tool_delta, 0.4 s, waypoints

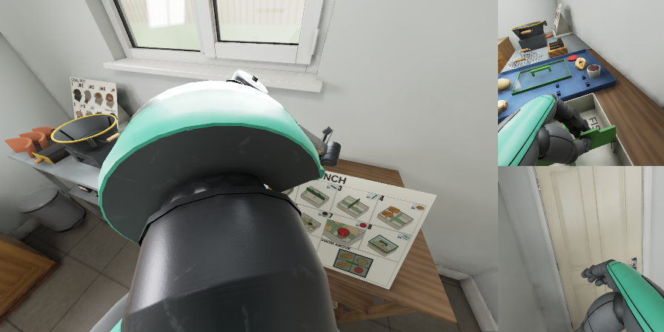R 489 83 -150, 57 60 56, 81 -30 -51, 96, tips 15 -12 123, 21 106 124, 4 106 125, -13 107 122, -28 104 102. L 181 509 544, 8 89 44, 94 8 -32, 0, tips 15 -39 125, 24 -54 126, 6 -54 126, -9 -41 59, -21 -41 54. Base. Head 79 44. Camera 1459, -1 70 72, 100 1 0

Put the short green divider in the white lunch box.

R500500500500500500500 L486502526502500502500t501491497i499504499m500504498r500500500l500500500 B500500500
